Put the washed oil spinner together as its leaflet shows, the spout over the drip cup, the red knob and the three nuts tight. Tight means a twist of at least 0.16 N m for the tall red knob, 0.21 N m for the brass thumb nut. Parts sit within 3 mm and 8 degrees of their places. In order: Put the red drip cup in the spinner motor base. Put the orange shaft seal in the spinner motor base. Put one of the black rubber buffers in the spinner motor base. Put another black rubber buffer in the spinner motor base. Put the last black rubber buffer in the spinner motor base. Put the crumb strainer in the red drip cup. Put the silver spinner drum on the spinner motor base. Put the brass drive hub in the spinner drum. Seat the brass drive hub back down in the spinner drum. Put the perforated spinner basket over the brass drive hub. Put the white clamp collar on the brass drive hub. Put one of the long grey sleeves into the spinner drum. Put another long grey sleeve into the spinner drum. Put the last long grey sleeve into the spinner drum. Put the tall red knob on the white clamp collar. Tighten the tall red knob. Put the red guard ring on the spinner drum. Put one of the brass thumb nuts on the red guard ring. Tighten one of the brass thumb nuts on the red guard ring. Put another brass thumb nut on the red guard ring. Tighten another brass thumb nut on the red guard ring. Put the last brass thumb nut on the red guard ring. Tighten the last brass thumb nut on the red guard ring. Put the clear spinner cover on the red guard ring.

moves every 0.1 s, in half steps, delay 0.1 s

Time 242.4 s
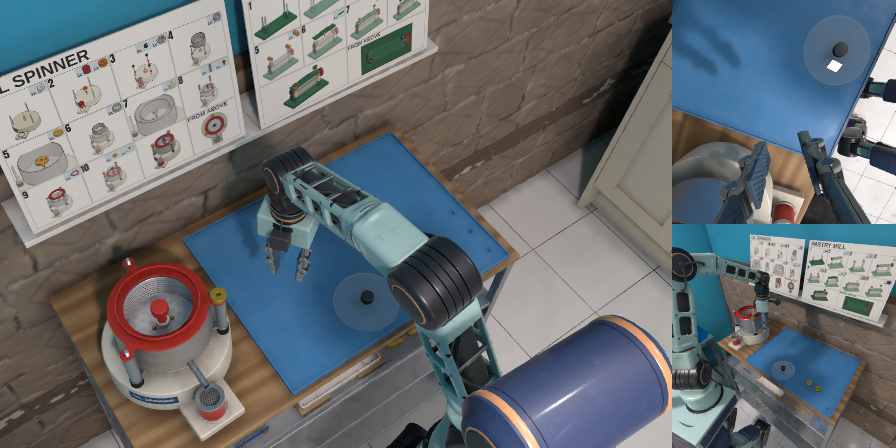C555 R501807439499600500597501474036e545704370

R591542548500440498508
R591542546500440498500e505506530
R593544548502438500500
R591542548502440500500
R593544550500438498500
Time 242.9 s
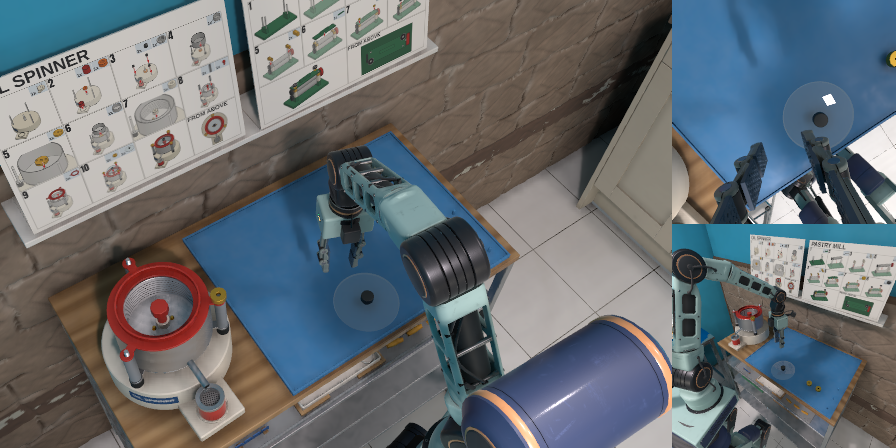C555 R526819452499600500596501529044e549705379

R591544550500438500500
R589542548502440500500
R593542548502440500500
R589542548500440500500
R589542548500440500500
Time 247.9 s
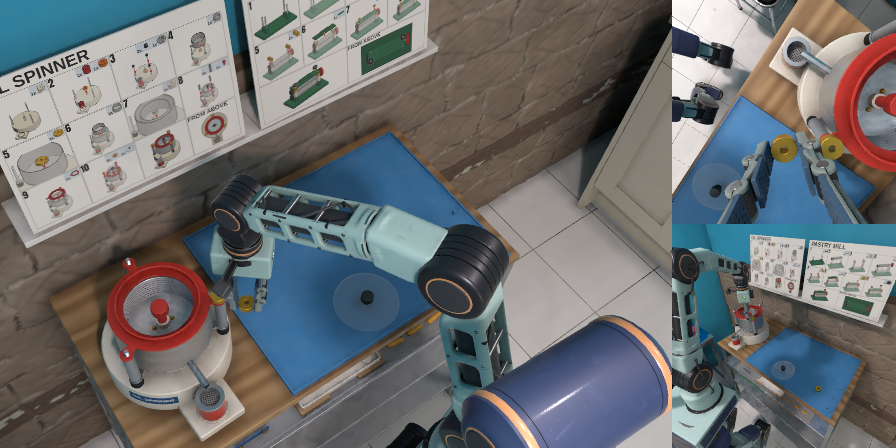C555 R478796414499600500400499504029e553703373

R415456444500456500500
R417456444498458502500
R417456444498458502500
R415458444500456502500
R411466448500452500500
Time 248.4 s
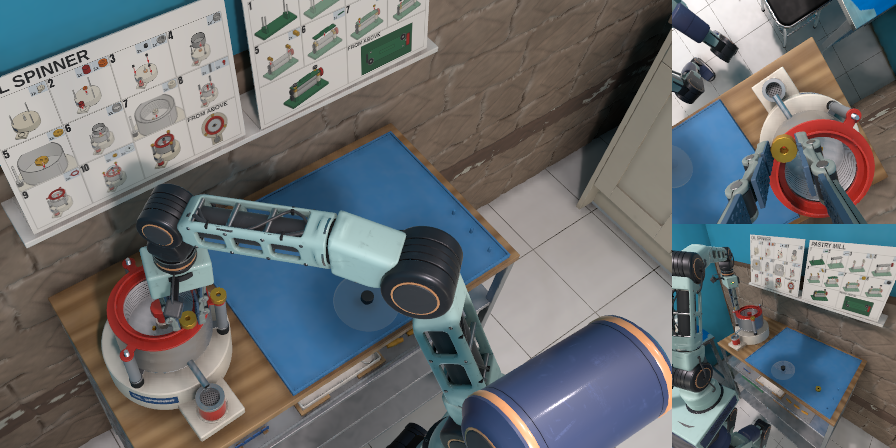C555 R455784399499600499407499464029e540708375

R411492460500442500500
R412524478500434502500e420556506
R432552500500440502500
R458564517500452502500
R480550520500470502500
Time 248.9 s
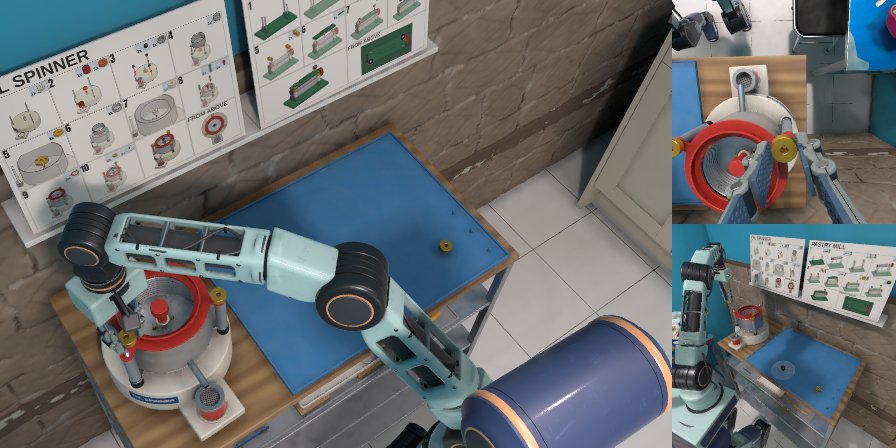C555 R433785391500600500438500421029e519722377

R492528514500484502500
R496510506
hold
hold
hold
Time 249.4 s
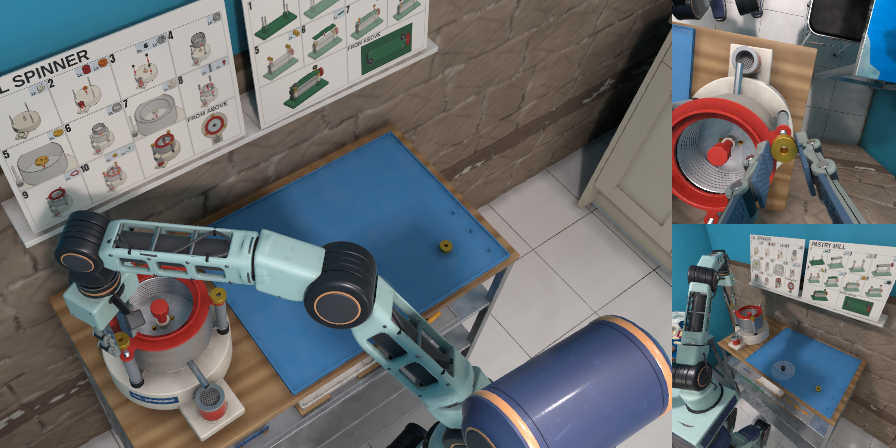C555 R430792394499600500451499413029e517725380

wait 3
R502500500
hold
R500500500
hold
hold
R502518500
R502532500
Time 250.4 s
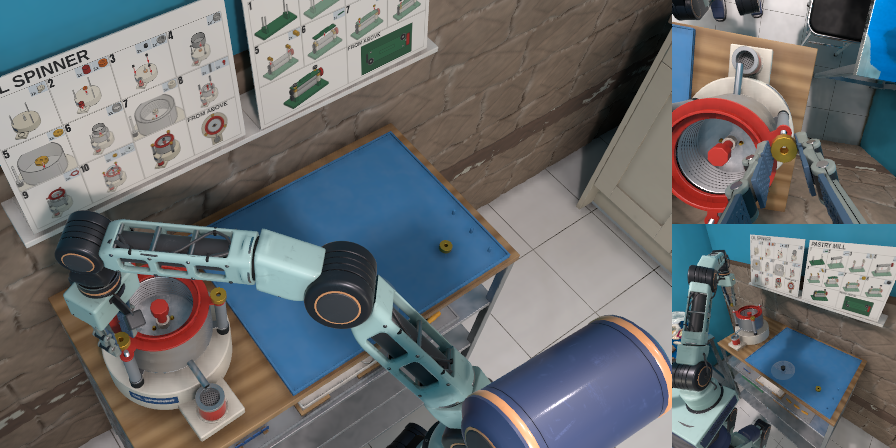C555 R430793394499600500451499413029e517725380

R500530502
R500520502
R500516500
R500514500
R500514500
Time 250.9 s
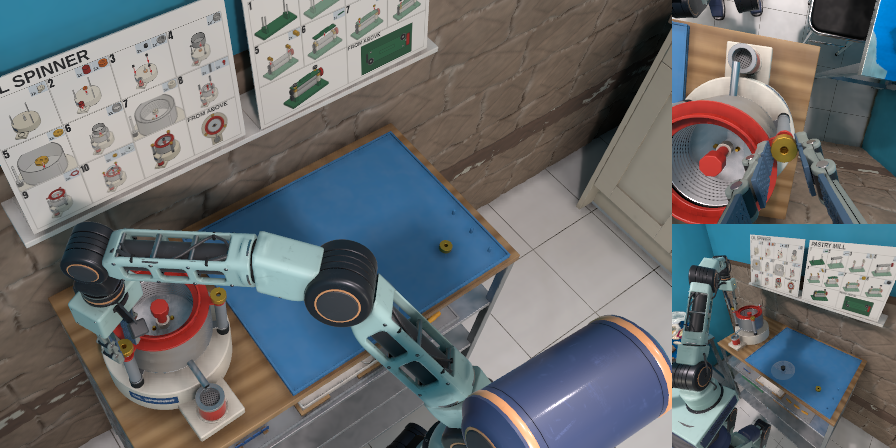C555 R430799394499600500451499413029e517725381

R500514500
hold
R500504500500504500500
R500504500500528500500
R500504500500554500500
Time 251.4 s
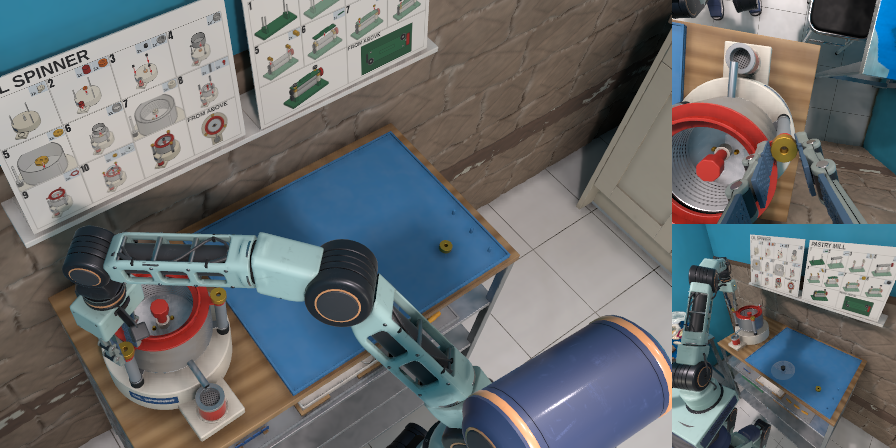C555 R430801394499600500448499415029e517725381

R500504500500582500500
R500504500500602500500
R500504500500606500500
R500504500500608500500
R500504502500612500500
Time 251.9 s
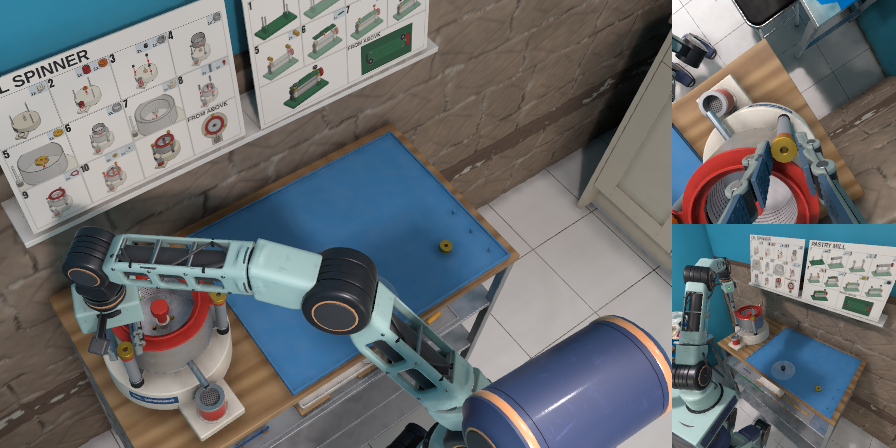C555 R430801394499600500402499482029e517724377

R500504502500608500500
R502504500500610500500
R502504500500608500500
R502504500500610498500
R502504500500610498500
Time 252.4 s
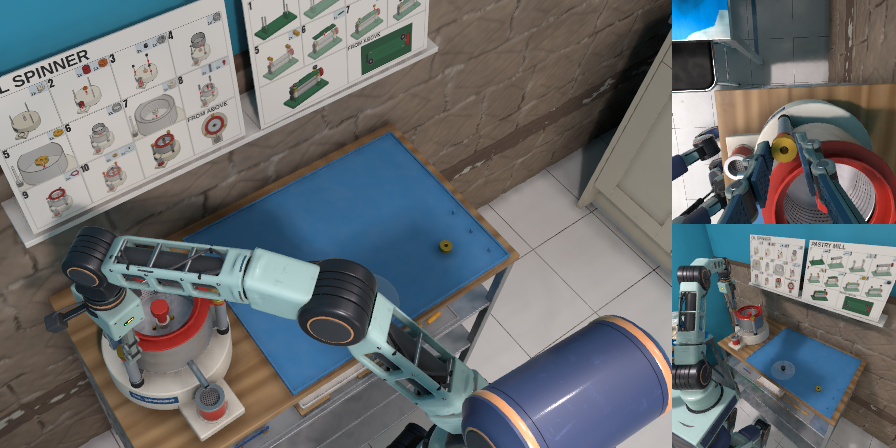C555 R430801394498600500432499574029e516723372

R502504500500610498500
R502504500500610498500
R502504500500610500500
R502504500500608500500e493502474
R502504500500610498500
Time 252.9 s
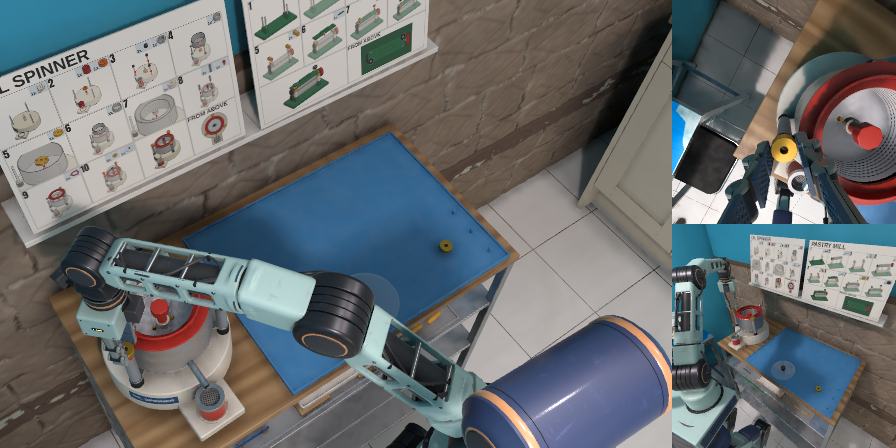C555 R430801394498600500526500597029e514724368

R502504500500612498500
R502504500500610500500
R502504500500612500500
R502504500500610500500
R502504500500610500500
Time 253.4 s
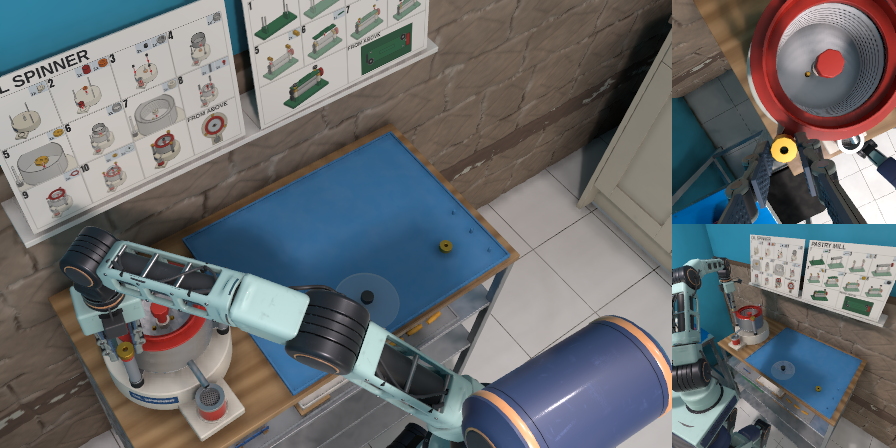C555 R430801394499600500596501528029e512725362

R500504500500610500500
R500504500500610500500
R500504500500610500500
R500504500500608500500
R500504500500594500500
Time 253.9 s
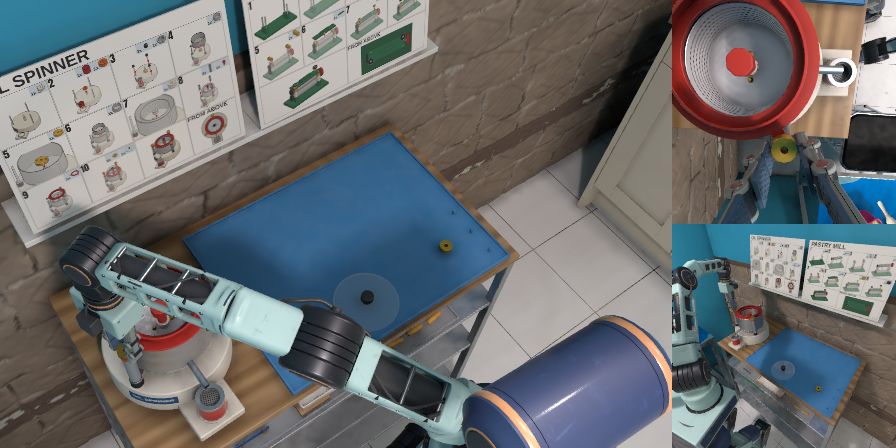C555 R430801394499600500574501433029e510726358

R500504502500570500500
R500504502500540500500
hold
R500504502500504500500
hold
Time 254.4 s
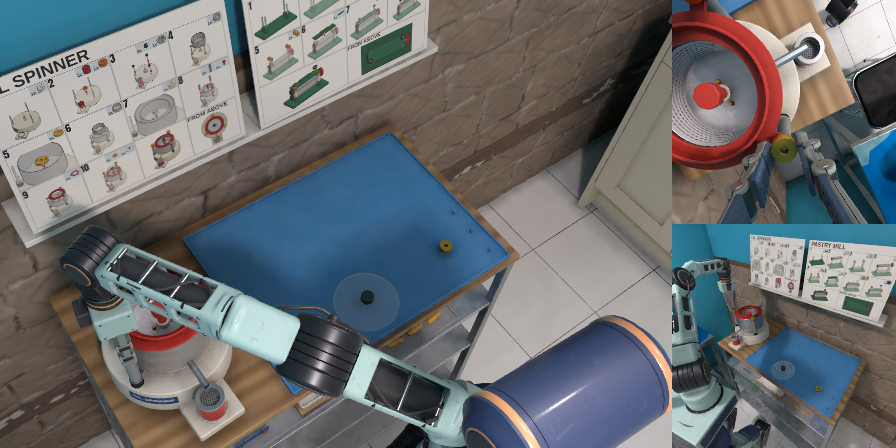C555 R430801394499600500540500408029e510727355

hold
R500504502500500498510
R500504502500500498507
hold
hold
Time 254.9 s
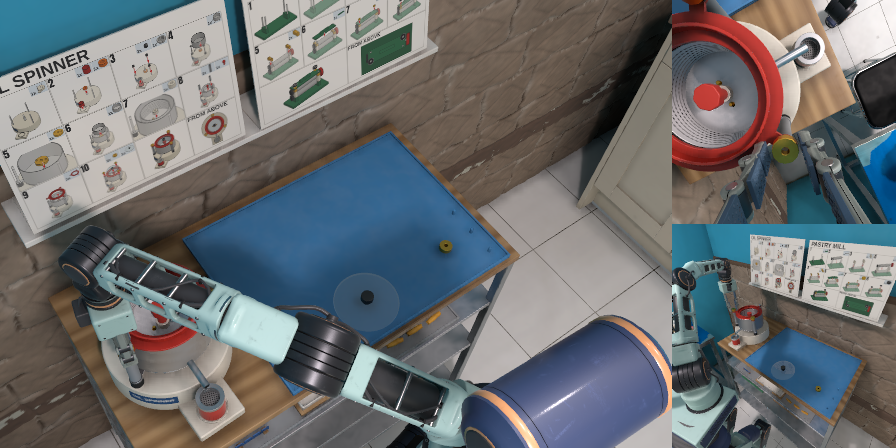C555 R430802394500600500540500408036e509728356

R500500498500496500500
R500500500500474500500
R500498500500448500500
R498498500500422500500e504496506
R498500500500406502500
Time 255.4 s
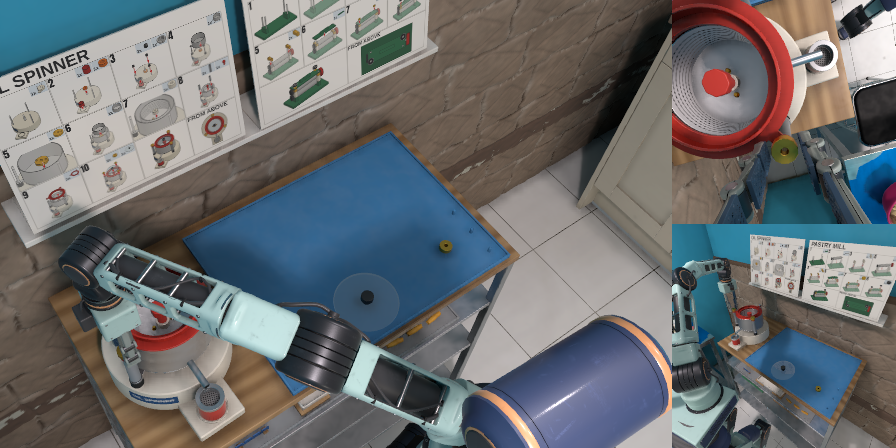C555 R430802394500600500563500422036e510727356

R498500500500400500500
R500498500500396500500
R498500500498396500500
R498500498498398500500
R498500500500398500500
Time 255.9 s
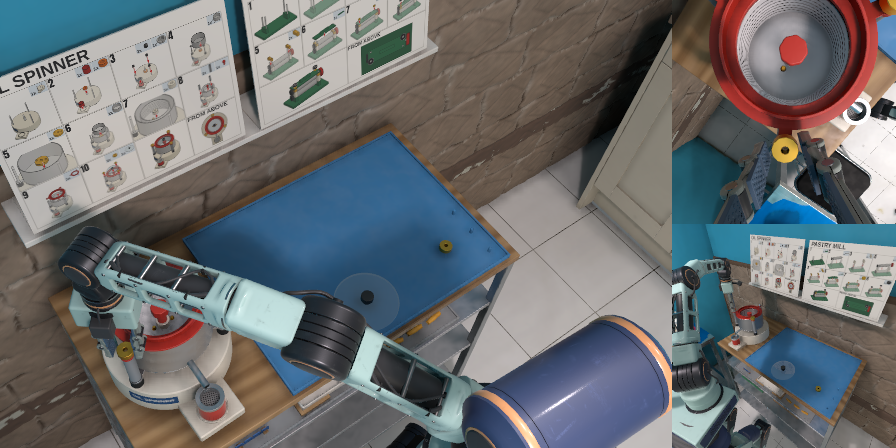C555 R430802394499600500600501506036e511726360

R500498500500398500500
R500498498500396500500
R500500500500398500500
R500500498500400500500
R500500498500398500500
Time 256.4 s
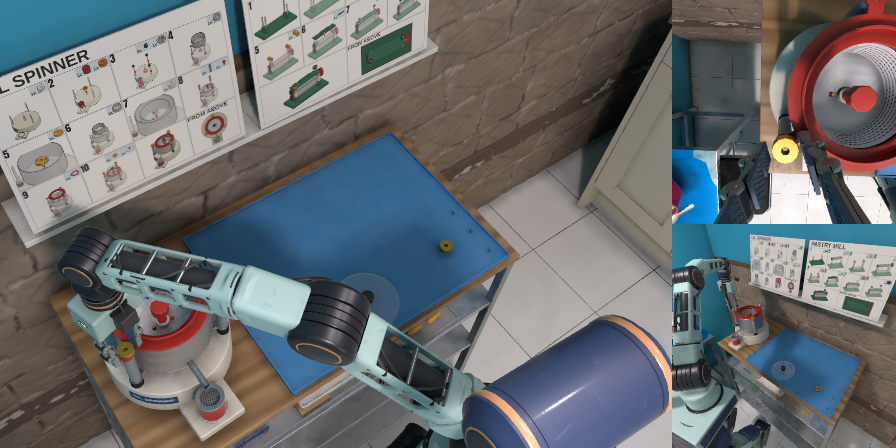C555 R429802394499600500553500585036e513725365

R500500500500396500500e502500510
R500500500500396500500
R500500498500398500500
R500498500500396500500
R500498500500398500500
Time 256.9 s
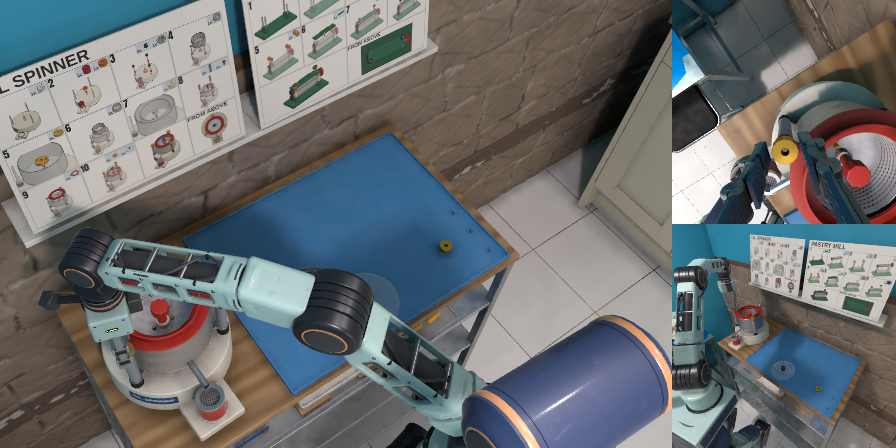C555 R430801394499600500459499591036e514724369

R500500500500400500500
R502500500500400500500
R502500500500398500500
R500500500500394500500
R500500500500394500500
